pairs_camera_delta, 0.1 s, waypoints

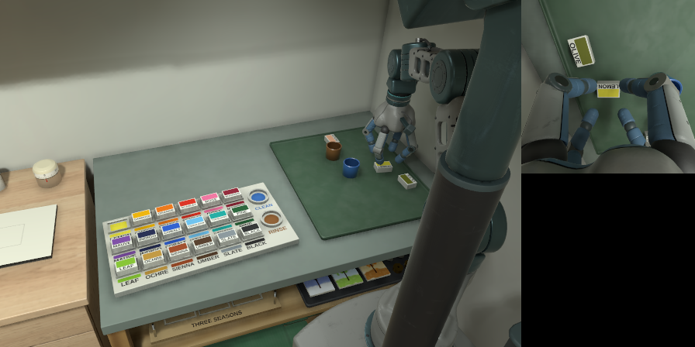R 347 -58 1226, 0 79 62, -78 -39 49, 54, tips 0 -36 157, 36 0 158, 0 36 158, -36 0 158. Base. Camera 774, 0 -79 -62

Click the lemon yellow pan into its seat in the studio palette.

position x=+0 y=+0 z=+0 rotation rx=+0.0 ry=-0.3 rz=-0.1 grip=-1 thumb thumb_x=+0 thumb_y=+0 thumb_z=+0 index index_x=+0 index_y=+0 index_z=+0 middle middle_x=+0 middle_y=+0 middle_z=+0 ring ring_x=+0 ring_y=+0 ring_z=+0 | base forward=+0 left=+0 turn_left=+0.0
